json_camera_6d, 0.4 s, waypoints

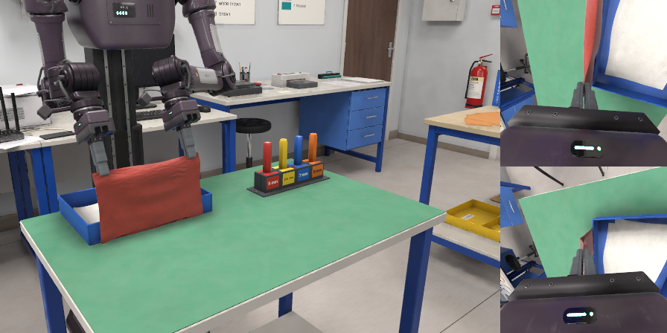R -318 9 969, 25 97 -3, -56 17 81, 2. L -147 -31 1095, 25 97 -4, -56 18 81, 3. Base. Camera 1264, 1 -95 -31
{"right": {"position": [-0.318, 0.009, 0.969], "rotation": [-0.790, 0.185, -0.584, -0.559, 0.172, 0.811], "gripper": 0.002}, "left": {"position": [-0.147, -0.031, 1.095], "rotation": [-0.792, 0.183, -0.582, -0.555, 0.178, 0.812], "gripper": 0.003}, "base": [0.000, 0.000, 0.000]}

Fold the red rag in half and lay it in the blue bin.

{"right": {"position": [-0.359, 0.038, 1.025], "rotation": [-0.792, 0.184, -0.583, -0.557, 0.174, 0.812], "gripper": 0.004}, "left": {"position": [-0.186, -0.002, 1.151], "rotation": [-0.793, 0.181, -0.582, -0.555, 0.180, 0.812], "gripper": 0.006}, "base": [0.000, 0.000, 0.000]}
